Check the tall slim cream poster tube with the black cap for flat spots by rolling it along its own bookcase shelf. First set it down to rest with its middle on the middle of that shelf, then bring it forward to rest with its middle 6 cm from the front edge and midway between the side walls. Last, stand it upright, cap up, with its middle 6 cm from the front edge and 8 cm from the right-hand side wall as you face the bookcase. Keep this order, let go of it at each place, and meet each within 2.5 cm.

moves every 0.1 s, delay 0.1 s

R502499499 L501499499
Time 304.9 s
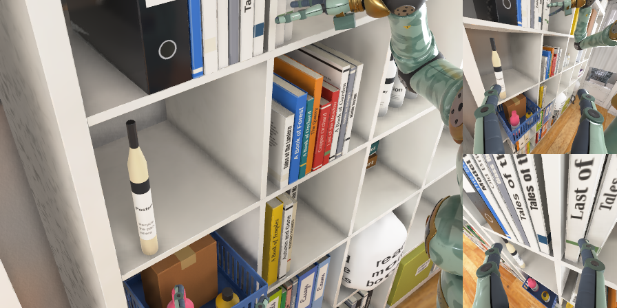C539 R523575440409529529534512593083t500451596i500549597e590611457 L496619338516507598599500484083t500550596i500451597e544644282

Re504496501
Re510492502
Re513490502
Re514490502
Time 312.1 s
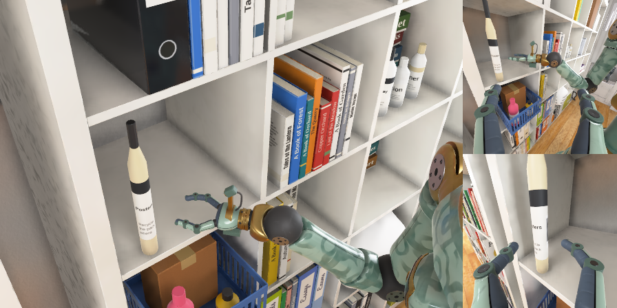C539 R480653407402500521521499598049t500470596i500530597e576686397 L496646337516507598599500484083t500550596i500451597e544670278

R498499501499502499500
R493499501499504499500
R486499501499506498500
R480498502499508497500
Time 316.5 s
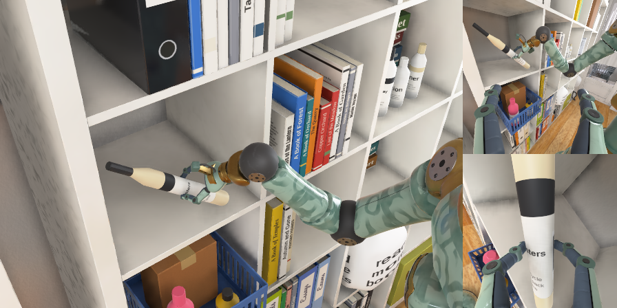C539 R479656427426560529490447584027t500481596i500519597e557672421 L496646338516507598599500484083t500550596i500451597e544670278

R503512514507497484500
R501513516507497484500
R497514519507498483500
R493514521507498483500
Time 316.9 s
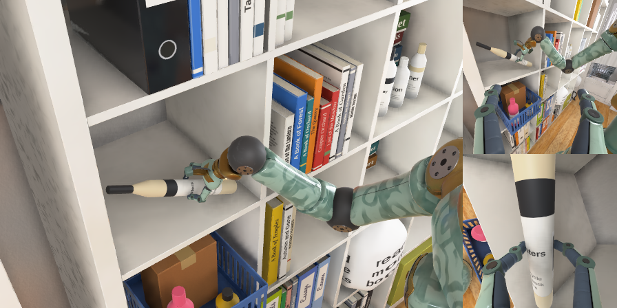C539 R479662434442574534473443578027t500481596i500519597e555667425 L496646338516507598599500484083t500550596i500451597e544670278

R488515523507498483500
R484515525506499484500
R482514526506499484500
R481514526506499485500
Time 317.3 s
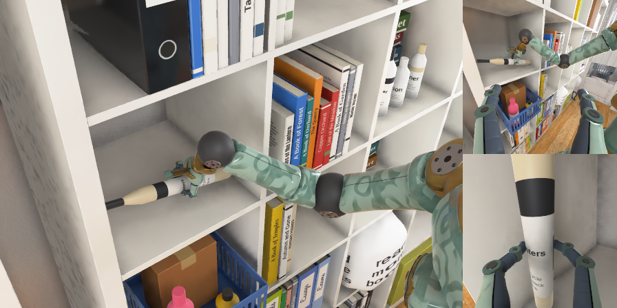C539 R473669444458582539459444572027t500481596i500519597e550662427 L496646338516507598599500484083t500550596i500451597e544670278

R480512527505499488500
R479510528503500492500
R483508525502500495500
R488508518
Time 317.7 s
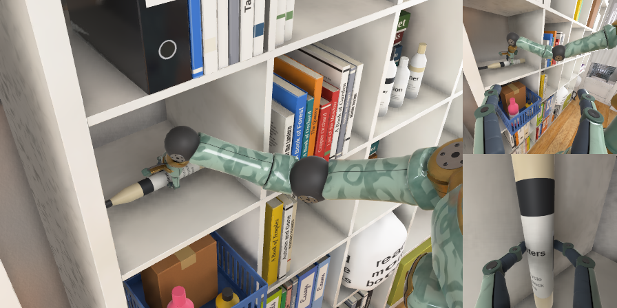C539 R463675457472585545449448568027t500481596i500519597e536647424 L496646338516507598599500484083t500550596i500451597e544670277

R495508510
R500508503
R502505501
R502502500
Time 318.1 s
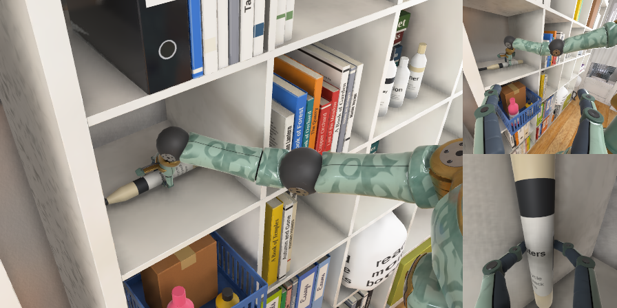C539 R460678460472585545448448568027t500481596i500519597e533643422 L496646338516507598599500484083t500550596i500451597e544670277

hold
hold
R503500499501500501500t500510497i500485496
R503498499501500503500t500504499i500495499
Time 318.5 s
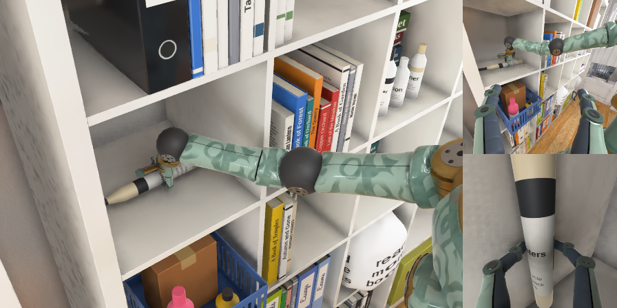C539 R460678460472585545449447568027t500481596i500519597e533642422 L496646338516507598599500484083t500550596i500451597e544670278

R503497500501500503500t500499500i500501500
R502496501501499503500t500497500i500503500
R502495500501499503500t500495500i500505500
R502495499501500503500t500490500i500510500
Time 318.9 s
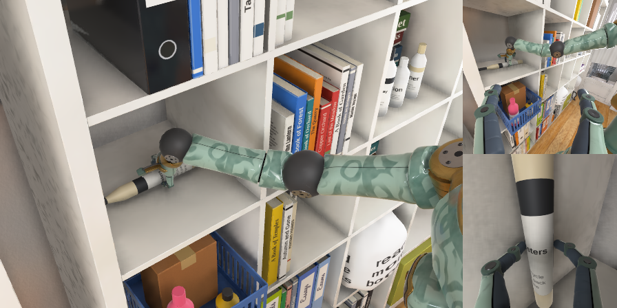C539 R460678461468583546450444566031t500479597i500521597e535645424 L496646338516507598599500484083t500550596i500451597e544670278

R503495498502500503500t500492500i500508500
R505494496502500502500
R508490493504501503500
R509486491506501505500
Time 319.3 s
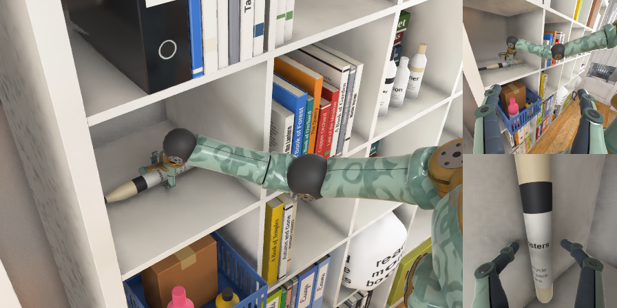C539 R462675459465579550454439564048t500470597i500529597e539650425 L496646338516507598599500484083t500550596i500451597e544670278

R509484491510501507500
R508483492513501509500
R507483493514500510500
R505484493513500509500
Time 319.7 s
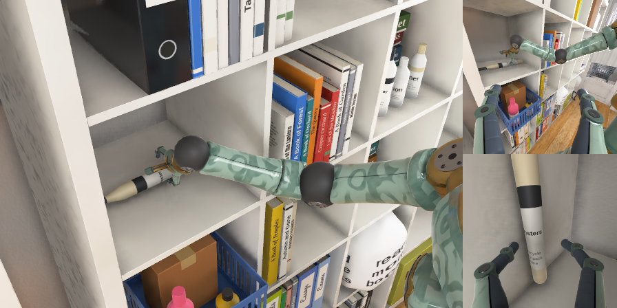C539 R464667456456564563463423552049t500470597i500529597e545656427 L496646338516507598599500484083t500550596i500451597e544670278

R504488495510500507500e506503504
R503492497507500505500
R503496499
R502498499
